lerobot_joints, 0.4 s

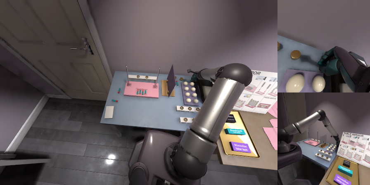R joints 11 61 4 72 0 10 -6, 734 -71 15, 0 -1 -100, 100 -6 0, 11, tips 15 32 125, 24 58 126, 7 59 125, -10 40 66, -21 39 60. Torso joints 635. Base. Camera 7 178 746, 49 19 -85, 36 -93 0
{"j1.pos": 10.5, "j2.pos": 61.0, "j3.pos": 4.2, "j4.pos": 71.7, "j5.pos": -0.2, "j6.pos": 10.3, "j7.pos": -6.2, "grip.pos": 12, "thumb_x.pos": 15.2, "thumb_y.pos": 32.0, "thumb_z.pos": 125.1, "index_x.pos": 23.9, "index_y.pos": 57.9, "index_z.pos": 125.9, "middle_x.pos": 6.6, "middle_y.pos": 58.8, "middle_z.pos": 125.3, "ring_x.pos": -9.8, "ring_y.pos": 40.2, "ring_z.pos": 66.3, "little_x.pos": -21.4, "little_y.pos": 39.0, "little_z.pos": 59.9, "t1.pos": 634.7, "forward.pos": 0.0, "left.pos": 0.0, "turn_left.pos": 0.0}

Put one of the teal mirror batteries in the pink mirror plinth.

{"j1.pos": 7.1, "j2.pos": 55.9, "j3.pos": 0.5, "j4.pos": 75.3, "j5.pos": 1.2, "j6.pos": 11.2, "j7.pos": -2.3, "grip.pos": 0, "thumb_x.pos": 16.1, "thumb_y.pos": 50.6, "thumb_z.pos": 119.2, "index_x.pos": 22.7, "index_y.pos": 52.2, "index_z.pos": 122.7, "middle_x.pos": 5.5, "middle_y.pos": 50.2, "middle_z.pos": 122.5, "ring_x.pos": -9.8, "ring_y.pos": 40.2, "ring_z.pos": 61.7, "little_x.pos": -20.3, "little_y.pos": 40.0, "little_z.pos": 55.3, "t1.pos": 634.7, "forward.pos": 0.0, "left.pos": 0.0, "turn_left.pos": 0.0}
